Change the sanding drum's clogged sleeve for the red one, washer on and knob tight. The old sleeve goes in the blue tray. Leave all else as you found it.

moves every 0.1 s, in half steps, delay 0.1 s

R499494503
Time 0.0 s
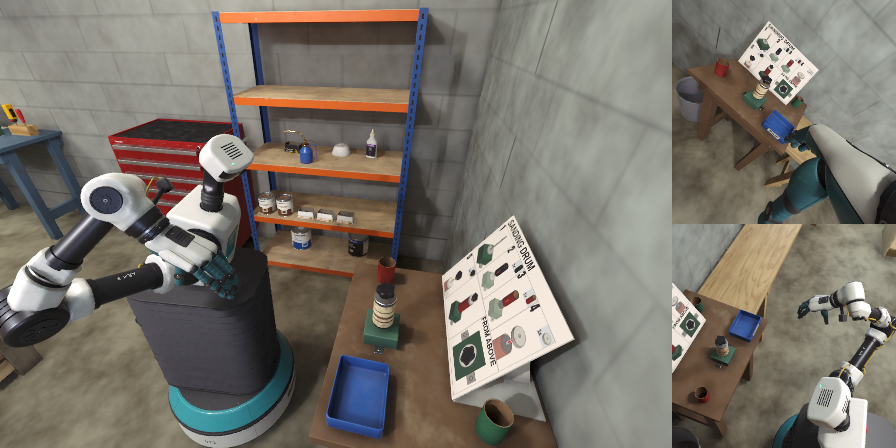C533 R434611360500600500599500489096t515488623i521606624m504606625r487607622l472604602e352617349

R497492504e507504492
R497484504e505498491
R495474504499500498500e504490489
R495464504e507480486
R496458506e509474482
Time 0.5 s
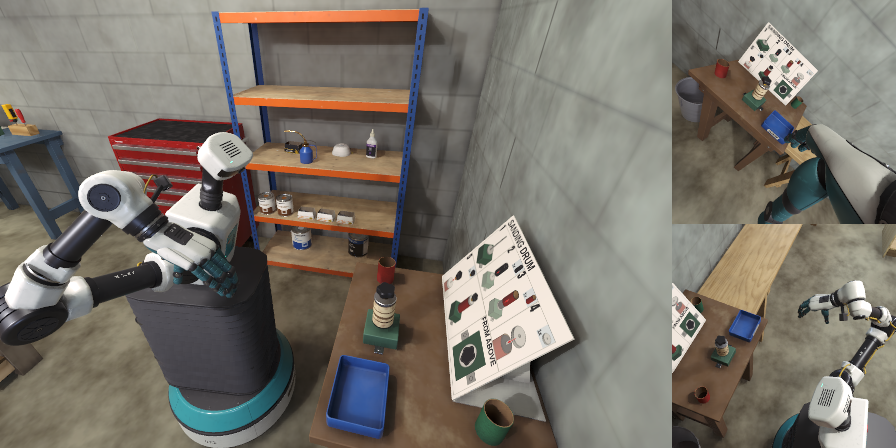C533 R433609360500600500599500489096t515488623i521606624m504606625r487607622l472604602e352615349

R498450505e506460484
R498442505e495444494
R498436505e482426509
R500434504e479424512
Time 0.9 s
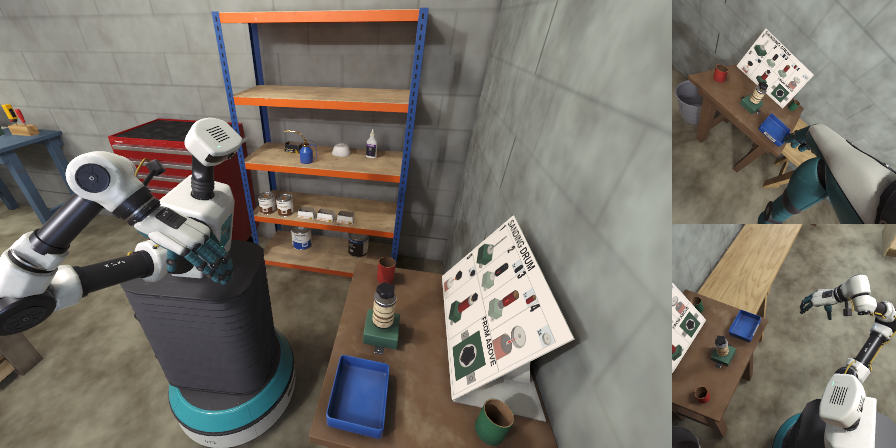C533 R432599360501600500599499489096t515488623i521606624m504606625r487607622l472604602e349601349

R500440504499500498500e494444496
R502444504e498450490
R501452502e504462485
R501454502e501460488
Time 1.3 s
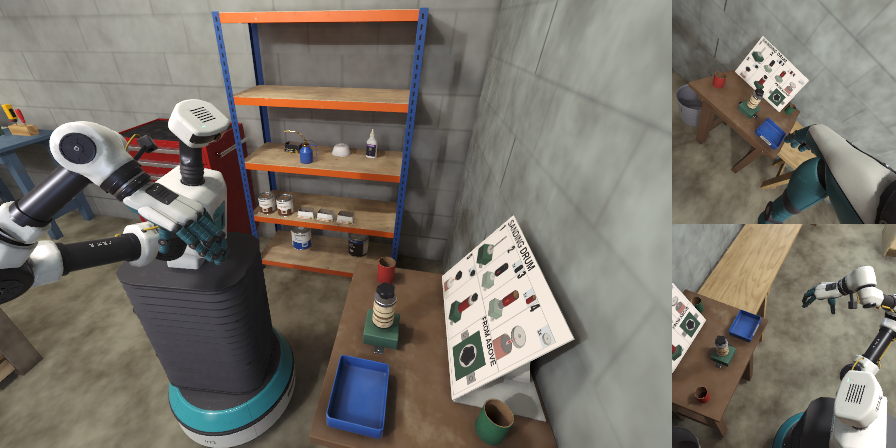C533 R432588360501600500599499489096t515488623i521606624m504606625r487607622l472604602e346588350

R502456504e503464488
R503450505e495448498
R502450504e496450495
R500450504e497452495
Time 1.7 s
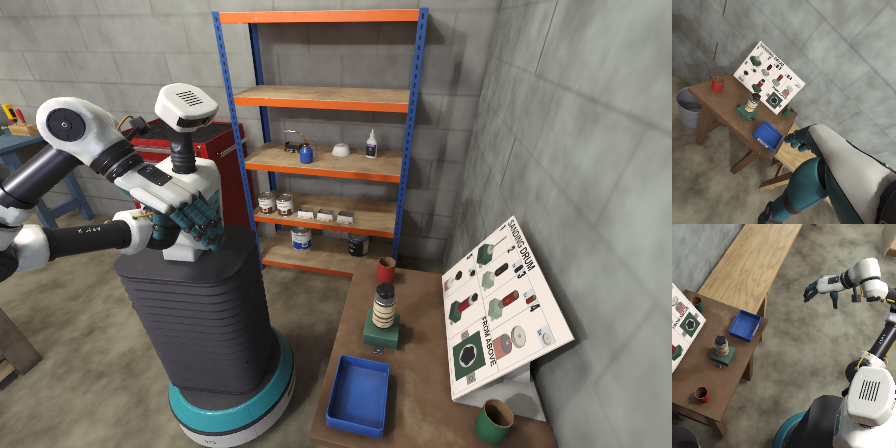C533 R432580360501600500599499489096t515488623i521606624m504606625r487607622l472604602e344578350

R502454504e502460490
R504452503e499456494
R504454503e501458493
R504454505e499456494
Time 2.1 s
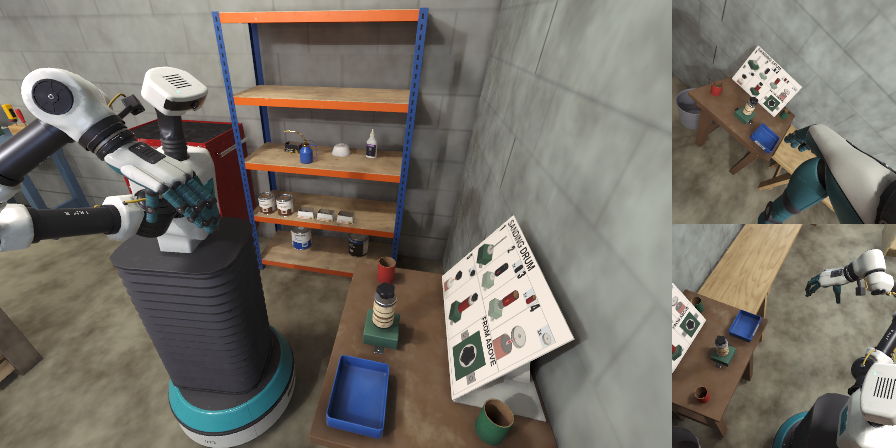C533 R432572360501600500599499489096t515488623i521606624m504606625r487607622l472604602e343570350

R503450505e496450500
R502452504e498450496
R504454503e500456496
R504456503e501460493
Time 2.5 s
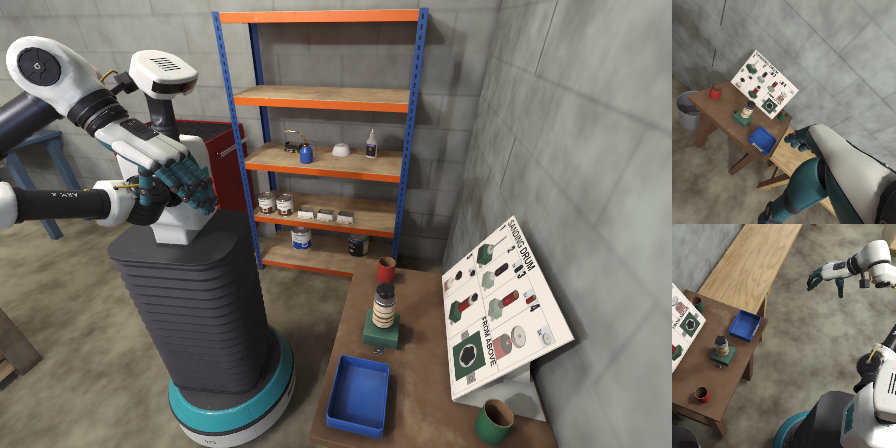C533 R432563360501600500599499489096t515488623i521606624m504606625r487607622l472604602e341557351

R504458503e501460493
R504458505501500502500e501460493
R504454505e501452497
R504450505e502454495
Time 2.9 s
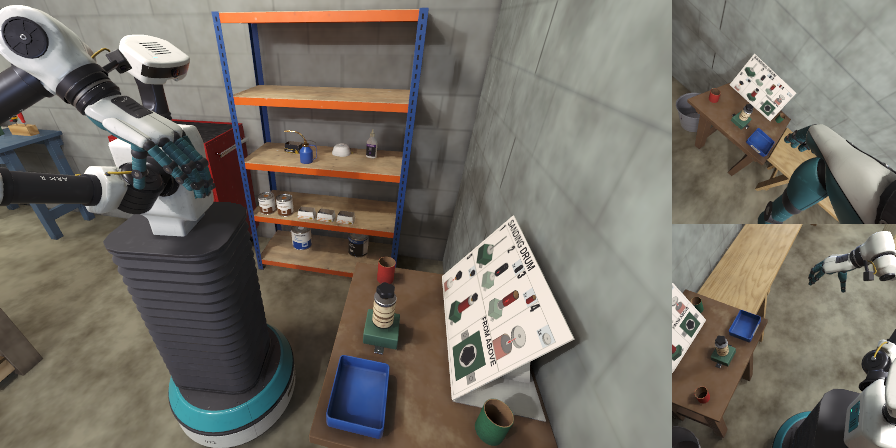C533 R432555360500600500599500489096t515488623i521606624m504606625r487607622l472604602e340546352

R504448505e502454495
R506450504e503456492
R505450502e503456492
R505452502e503458492
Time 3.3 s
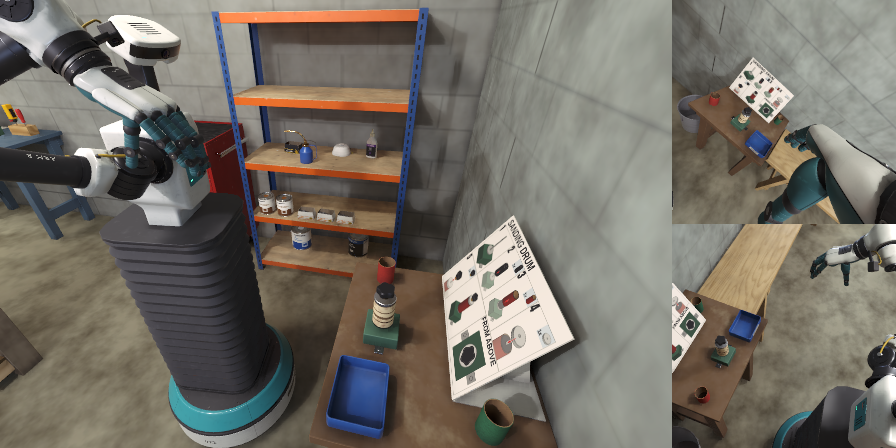C533 R433546360500600500599500489096t515488623i521606624m504606625r487607622l472604602e339536353

R505454502e505462491
R504460505e509476482
R504470505e519498466
R504478505e518504472
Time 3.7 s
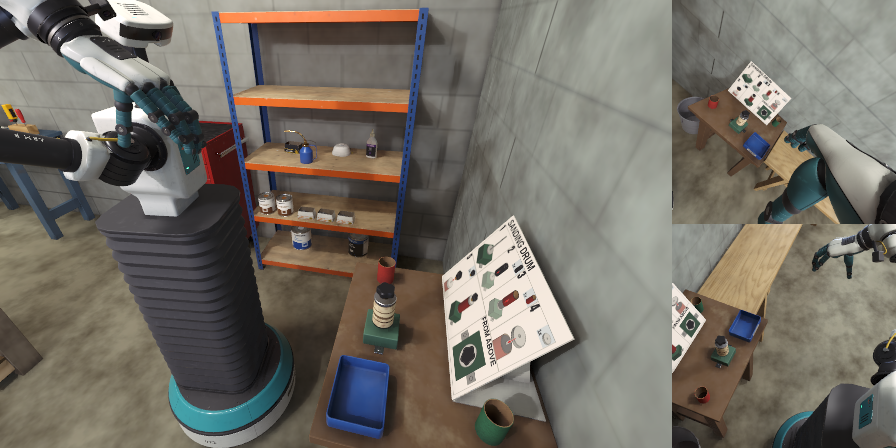C533 R433538360500600500599500489096t515488623i521606624m504606625r487607622l472604602e340529351

R506488504e514506482
Re506504493
hold
hold
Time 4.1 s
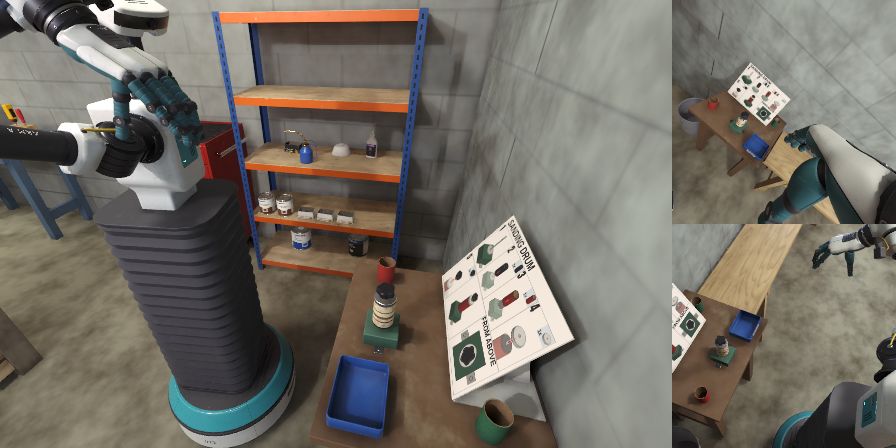C533 R433537360500600500599500489096t515488623i521606624m504606625r487607622l472604602e341529349

hold
hold
B500501503
B499504515
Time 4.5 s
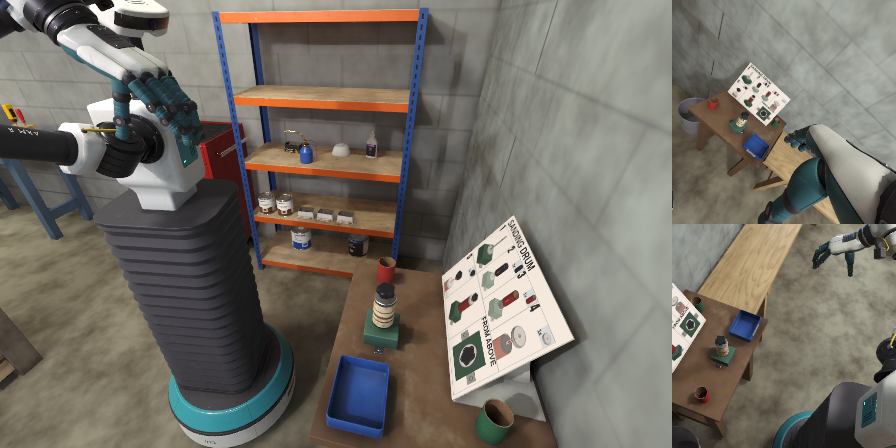C533 R433537360500600500599500489096t515488623i521606624m504606625r487607622l472604602e341529349

B496509532
B494513549
B493516561
R503492507498500501500 B493517563
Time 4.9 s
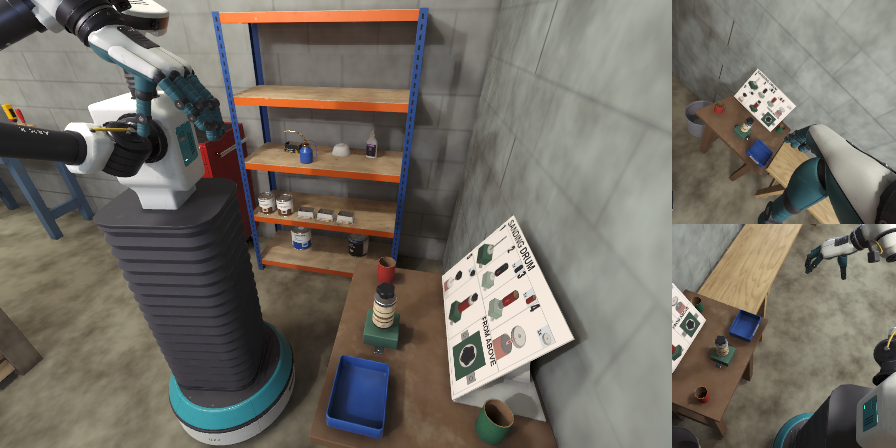C533 R440537368500600501600500497096t515488623i521606624m504606625r487607622l472604602e349528351

B494517559
B496513546
B497508530
hold
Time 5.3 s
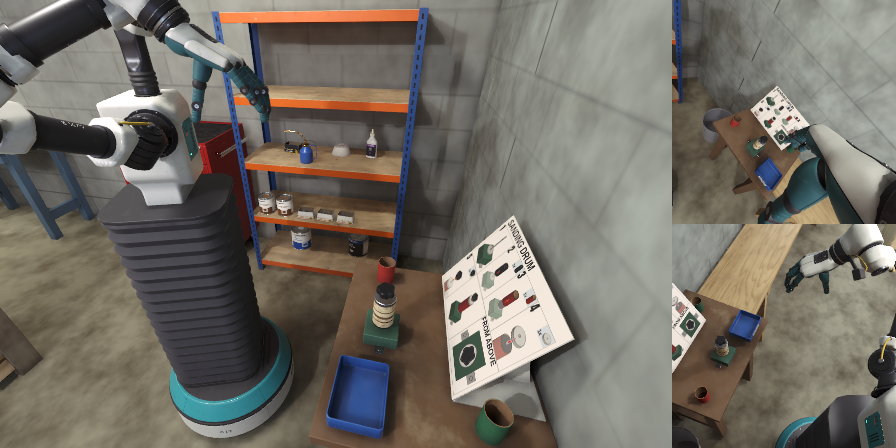C533 R454536389500600500599500515096t515488623i521606624m504606625r487607622l472604602e368529355

hold
hold
hold
hold
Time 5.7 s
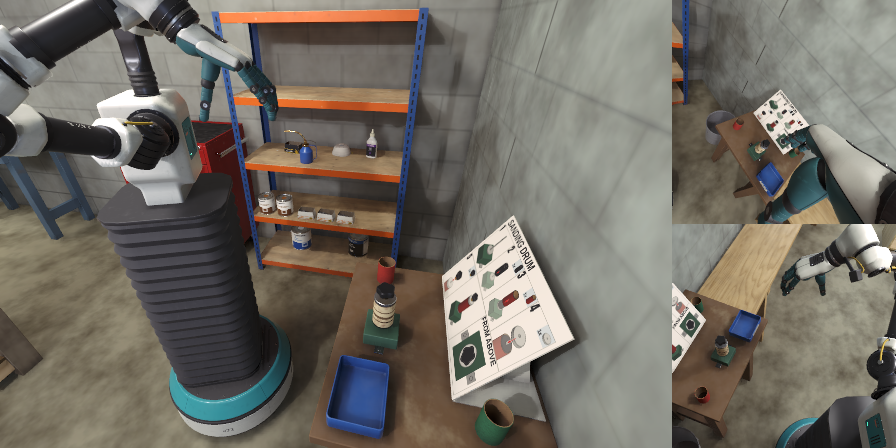C533 R455536389500600500599500516096t515488623i521606624m504606625r487607622l472604602e369529355

hold
R503496507
hold
hold
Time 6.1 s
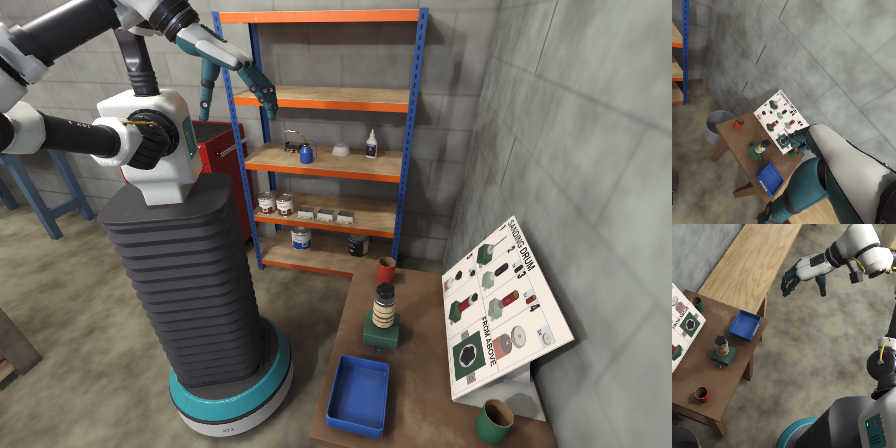C533 R454536390500600500599500516096t515488623i521606624m504606625r487607622l472604602e368528355

hold
hold
hold
Ri498500500m500487500r500495501
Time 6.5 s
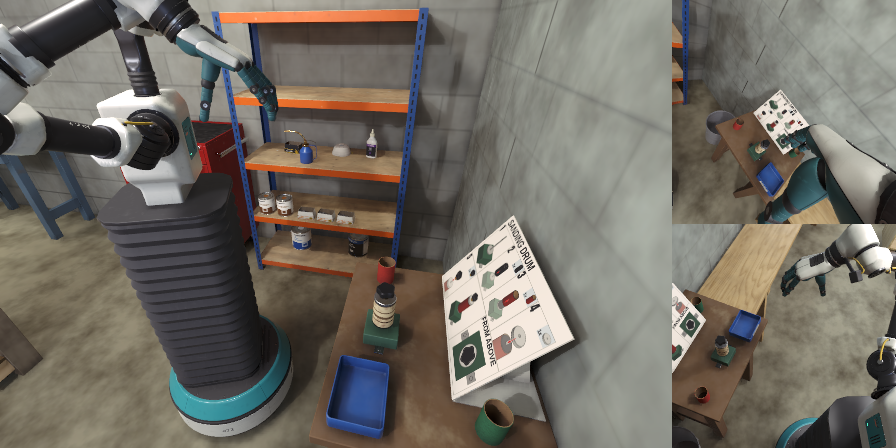C533 R455537389500600500599500516096t515488623i521606624m504606625r487607622l472604602e368528355

Ri496500500m500461491r500472499l501485506
Ri495500500m501443468r501440477l505454502
Rm502453453r502441452l507437478
Ri498500500m502477459r505465447l506452454
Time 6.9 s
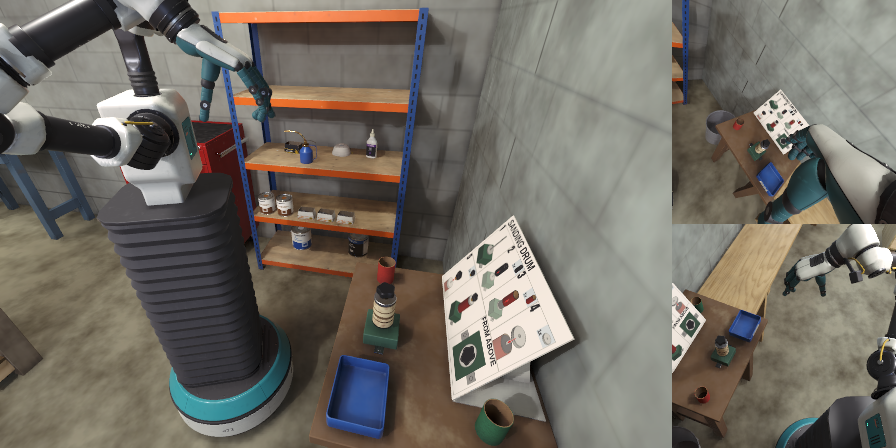C533 R455537389500600500599500516078t515488623i517605624m505556606r485559612l473572609e368528355

Rr502492467l504480457
hold
Rr500500497l501500496
Rl501500498
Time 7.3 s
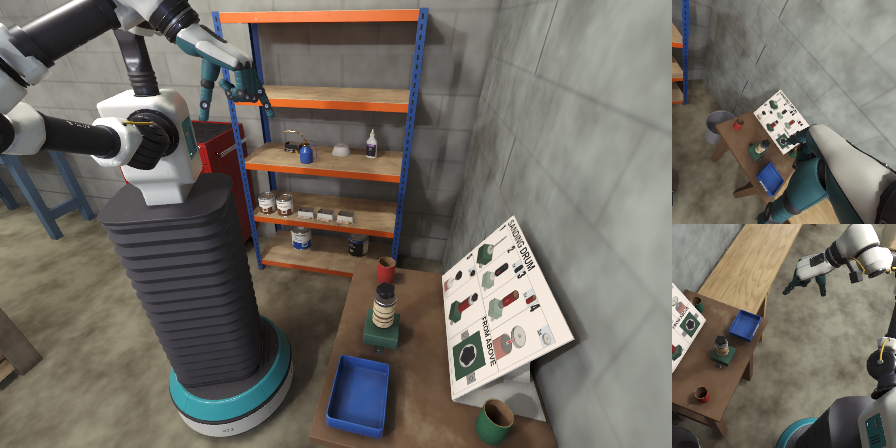C533 R455536389500600500599500516072t515488623i516605624m506544575r490540568l478538562e368528355

R506496504r500500499
R509494500502502499500l500501498
R514492498504504498500
R519490493505504497500
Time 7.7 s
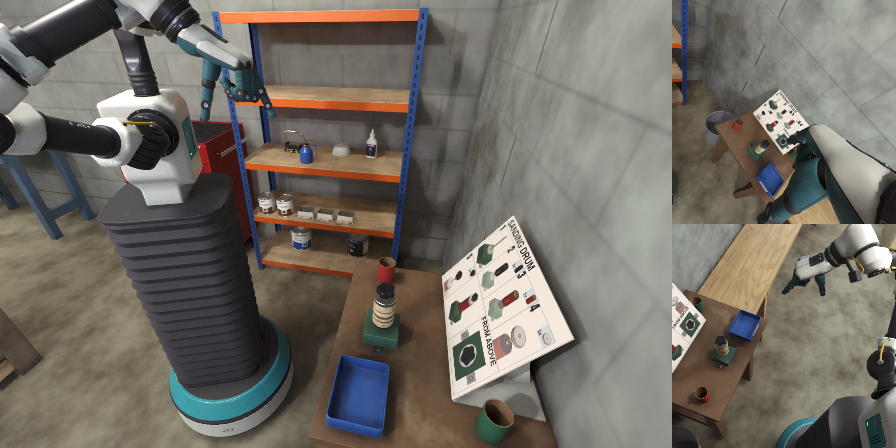C533 R456536389501600501599499515072t515488623i516605624m506544574r490540566l479539560e369529355

R524488491506506495500
R529488486510508493500
R533488482512510492500
R541488478514512493500
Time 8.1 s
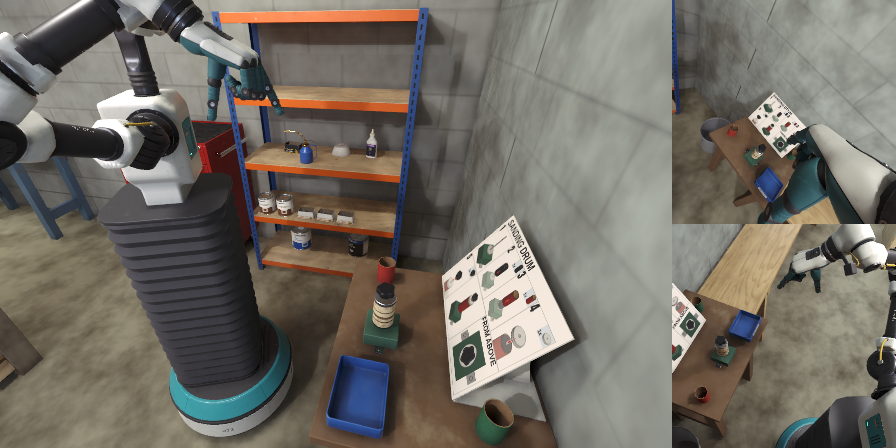C533 R460535386504600507599495511072t515488623i516605624m506544574r490540566l479539560e372532353

R545490474514514493500
R549492472517516494500
R553494468519518493500
R559500465522520494500
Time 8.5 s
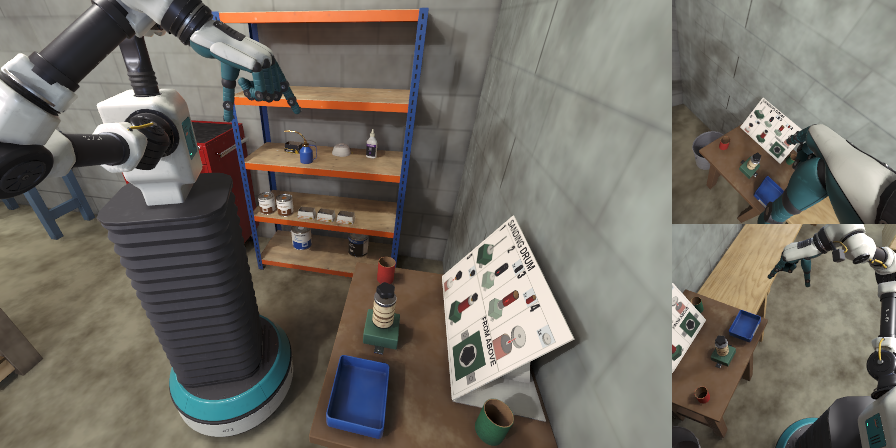C533 R469534381510598517600490500072t515488623i516605624m506544574r490540566l479539560e381539350

R563506461524522495500
R569512458527526496500
R573520459529528500500
R576530460529528502500e558550506
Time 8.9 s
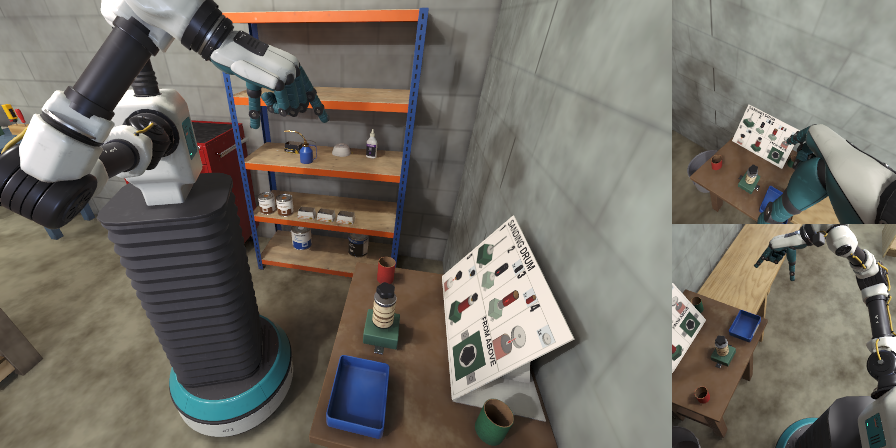C533 R483537372517592534597490480072t515488623i516605624m506544574r490540566l479539560e396553348

R576538460530528503500e564558509
R580550462531530505500
R584562467531532510500
R585578473533534513500
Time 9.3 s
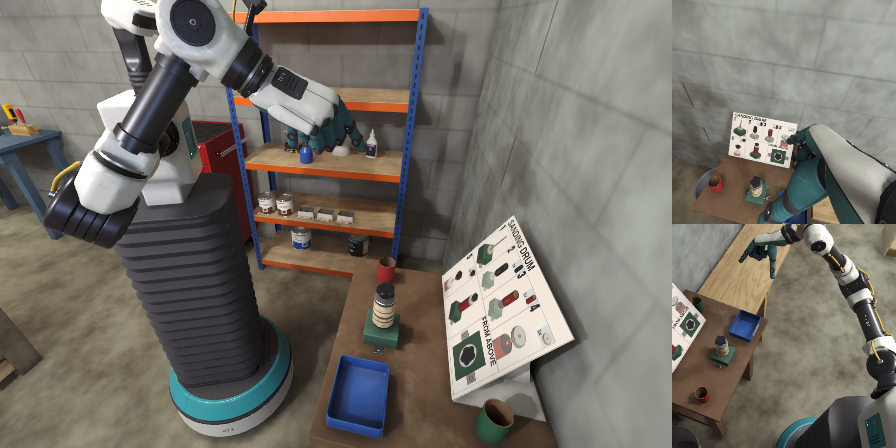C533 R498546364522584550591500459072t515488623i516606624m506544574r490540566l479539560e410566352

R584590482534534515500
R583602487531536519500
R580612500530534521500
R575622513530534526500
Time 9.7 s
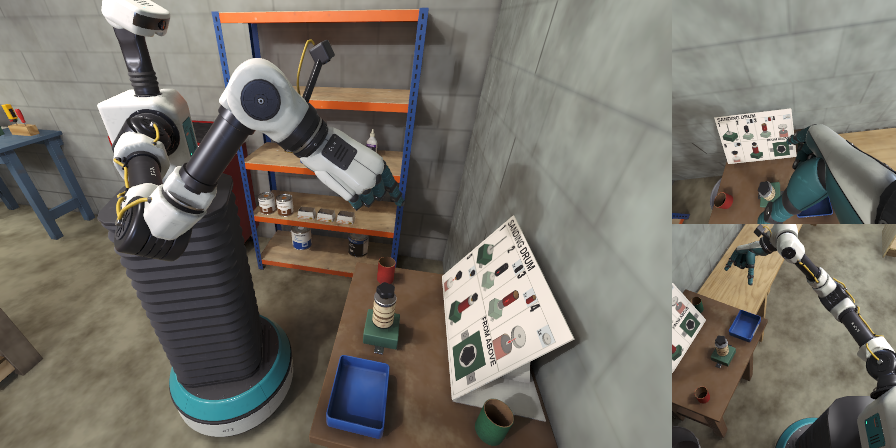C533 R515566362525574562579522442072t515488623i516606624m506544574r490540566l479539560e424579360

R570632527529534528500
R564636536526534532500
R555640542521534534500
R546636540513538536500
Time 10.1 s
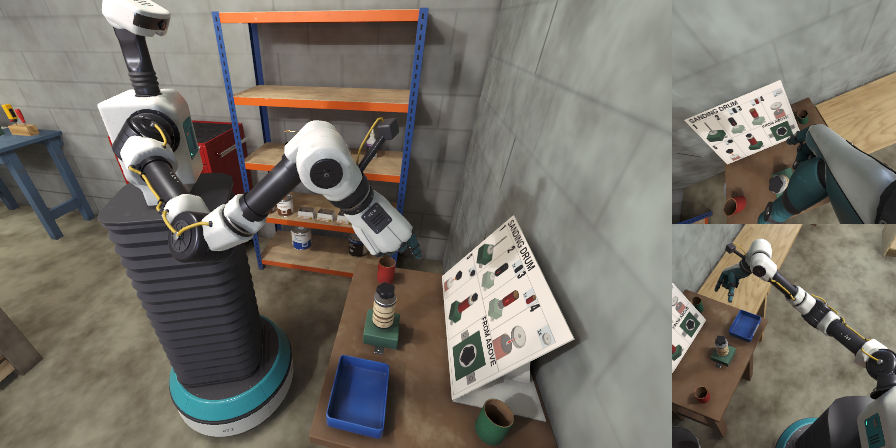C533 R527589367525567570560546434072t515488623i516606624m506544574r490540566l479539560e433589370

R536624529504540536500
R523600516497540535500
R512580507489538532500
R503566505483536530500
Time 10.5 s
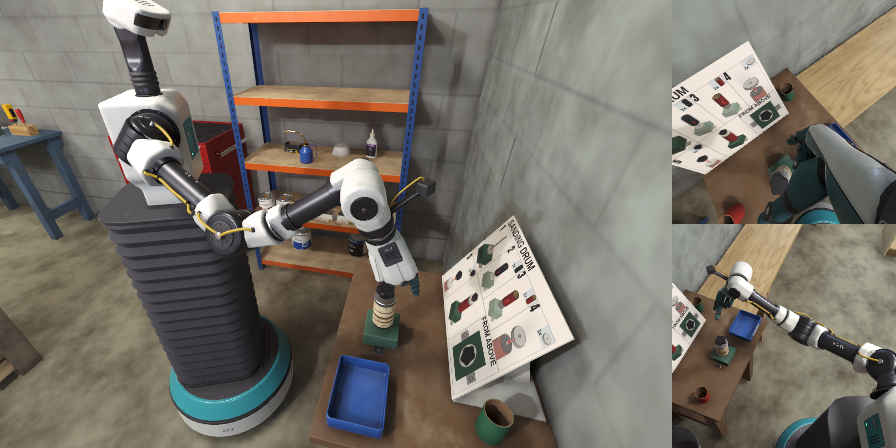C533 R534613371526572565528559424072t515488623i516606624m506544574r490540566l479539560e443597386

R497556508481534529500
R494548512480530527500
R492538517477528526500
R490530520476524525500
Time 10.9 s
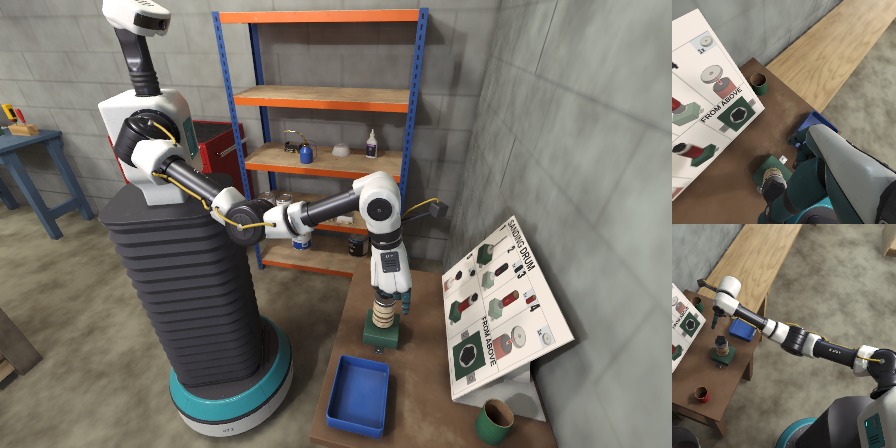C533 R534626373523585547496549413072t515488623i516606624m506544574r490540566l479539560e451598401

R489522523476522525500
R487516524475518523500
R489510527475514521500
R490504529475512518500
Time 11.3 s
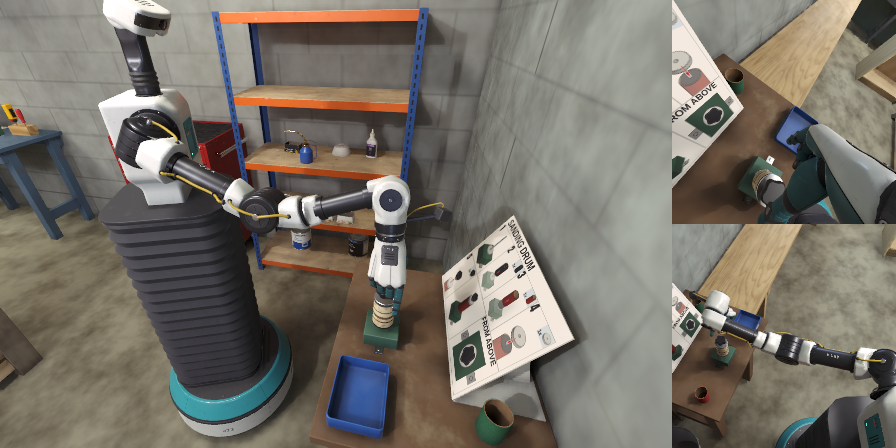C533 R532631376514594530478532408072t515488623i516606624m506544574r490540566l479539560e455596411

R490498529476510516500
R491494528477510513500
R492494526478508510500
R494490525480506509500
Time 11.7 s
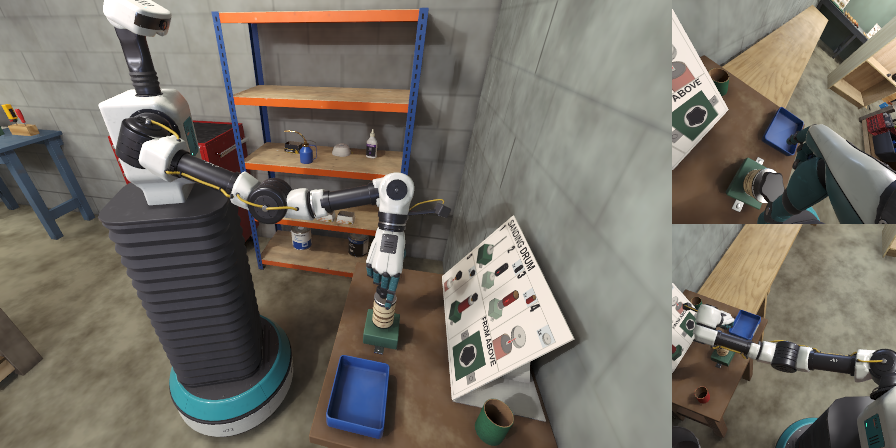C533 R531631380507598516471518406072t515488623i516606624m506544574r490540566l479539560e457595417

R493490523482504509500
R494488520486502507500
R493490519487502506500
R493490514489502505500
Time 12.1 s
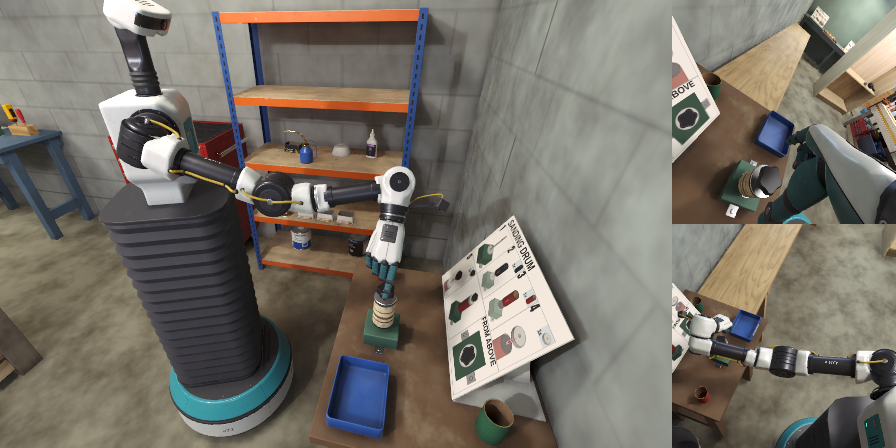C533 R530630384501600504467504406072t515488623i516606624m506544574r490540566l479539560e459593424

R496492511
R496494506496500500500
hold
hold
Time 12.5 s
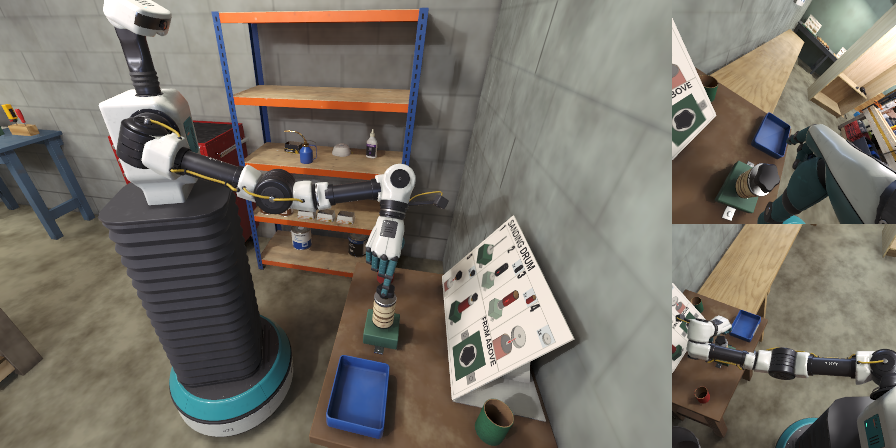C533 R529629385500600500467500406072t515488623i516606624m506544574r490540566l479539560e459593425

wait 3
R495494503
R493492503
hold
hold
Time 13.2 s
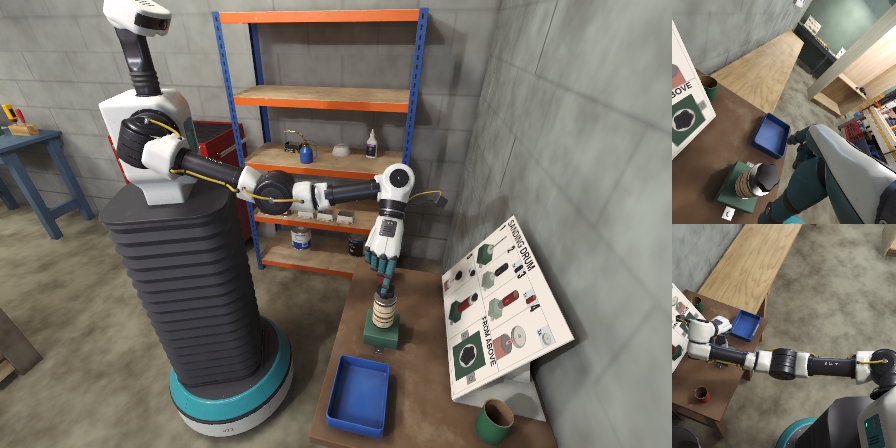C533 R529629386500600500467500406072t515488623i516606624m506544574r490540566l479539560e459594425

hold
R496512502t500505501i500495501
R496532502t500512501i500489501
R494550501t500512501i500487501
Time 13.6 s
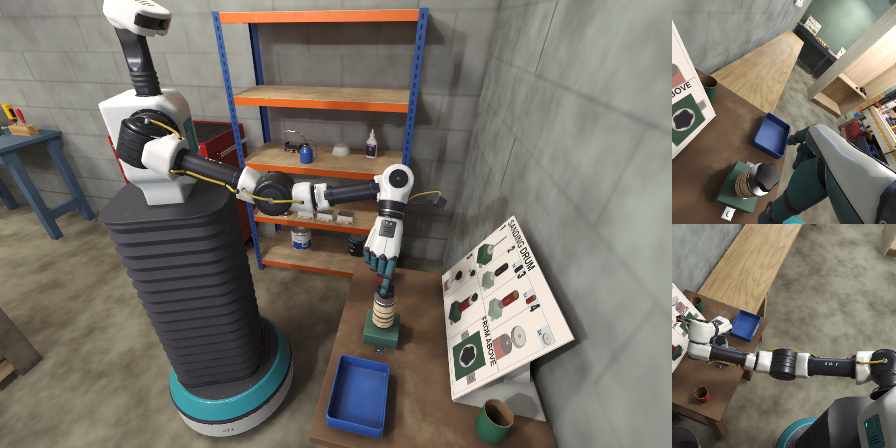C533 R529632386500600500467500406064t515493624i516600625m506544574r490540566l479539560e458595425

R494552501501500502500t500513500i500486500
R494544501t500511500i500494500
R496530502500500500500t500510500i500490500
R496514502499498498500t500513500i500487500
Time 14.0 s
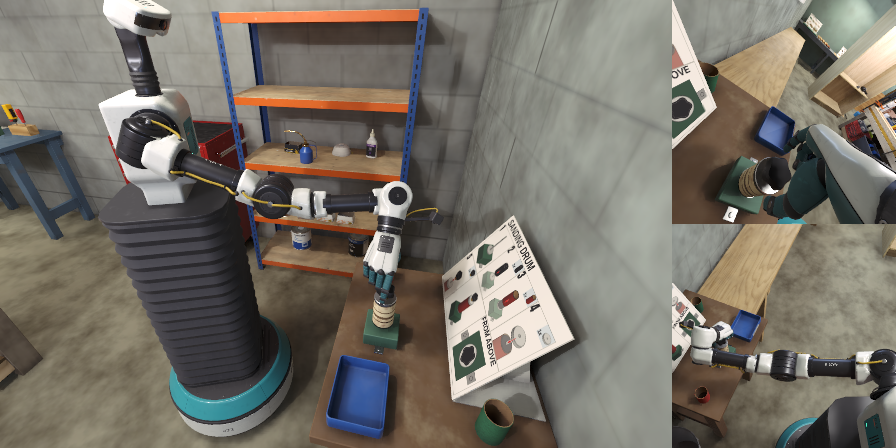C533 R528641385499600500467500406043t515508624i516587625m506544574r490540566l479539560e458596426

R497502504499494498500t500512500i500487500
R497496504500492500500t500510500i500488500
R496496502500488500500t500509500i500496500
R496496502500468500500t500498500i499500500
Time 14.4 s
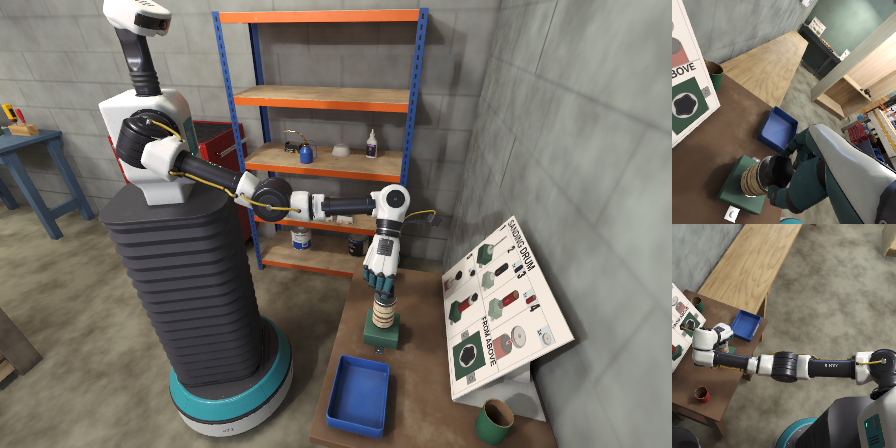C533 R529642385500600500472500404026t515518625i515574626m506544574r490540566l479539560e456599425

R496496502500444500500t500512498i501486497m500500498r500500498l500501498
R496496500500428500500t501527492i504470491m500500497r500500497l501500497
R496496500500412500500t502538487i506462485m500500497l501500497
R496496500500394500500m500500497r500500497l501500497
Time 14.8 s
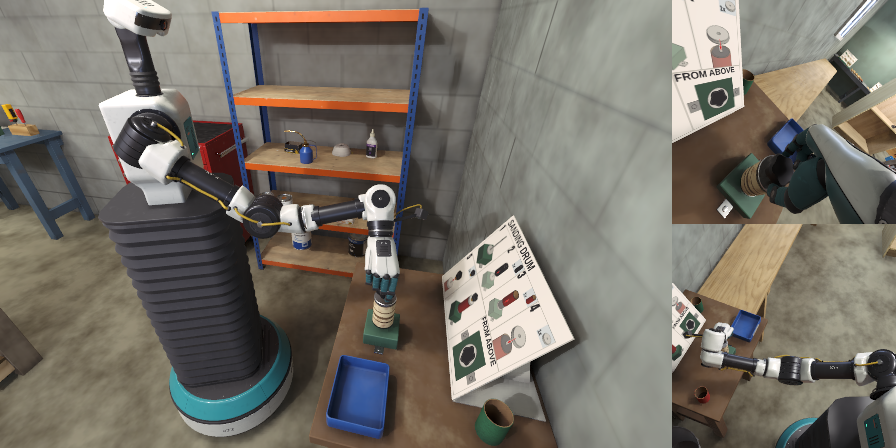C533 R529642385499600500508501400024t517519624i516572625m506544572r490540564l479539558e450610423

R496496502500382500500t502539485i506461484m500500497r500500497
R494496501500376500500t501537487i507463486m500500497l500500498
R494496501502376499500t499534488i506465487m500500497r500500497l500500498
R496496500502376499500t498529491i506468489m500500497l500500498
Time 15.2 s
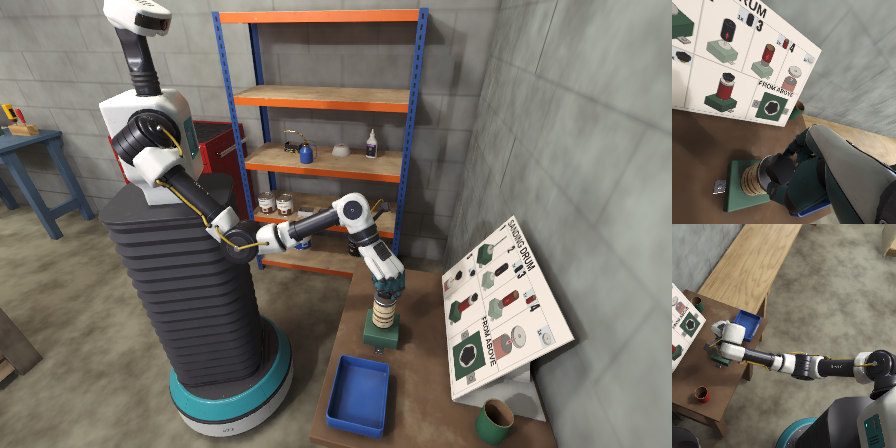C533 R529642386499600500583501444022t518521624i514573625m506544568r490540561l479539555e434623408

R496496500502378499500t497525493i505471491m500500497r500501497l500501498
R496496502502380499500t498523494i501473492m500500497l500501498
R496496502503386501500t501522494m500500497r500501498
R496496500503390501500i502474492m500501498r499501498l500501498
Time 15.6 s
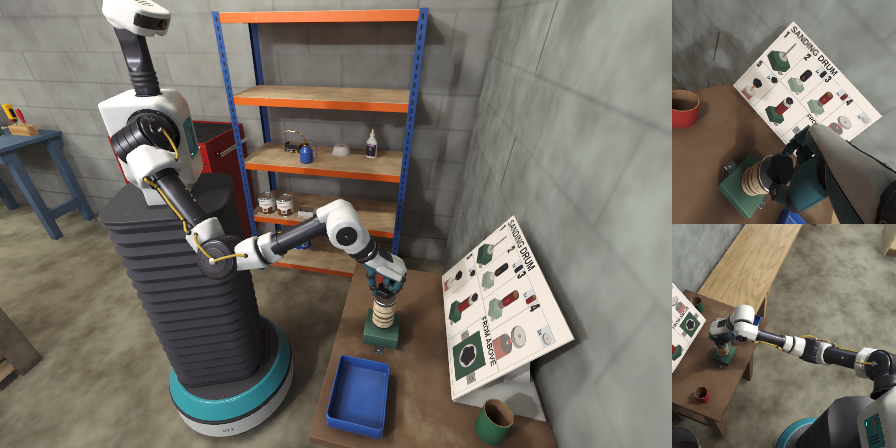C533 R529642386500600499598501522023t515521624i515573625m506544564r490541558l479540552e430618391

R495496498503396501500t501515497i502483496r500501499l500501499
R495496498503404501500t500504500i502496500m500500501r500500501l500500501
R496496500501418502500t500498500i501501500
R496498500501472502500t499496500i501503500
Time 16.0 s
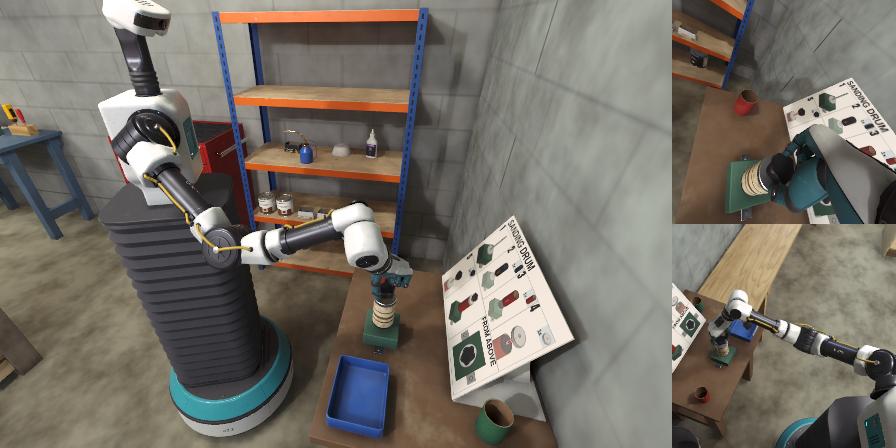C533 R529642385500600499565500576025t516520624i516575626m506544564r490541558l478541552e441606390

R496498502501534502500t499492500i500505500m500499502r500499501
R494496501500576500500t499490500i500509500m500499505r500498503l500500502
R495494503502592499500t500494500i499509500m500500506r500498503
R497496504502598499500i499502500m500500506r500500505l501498503
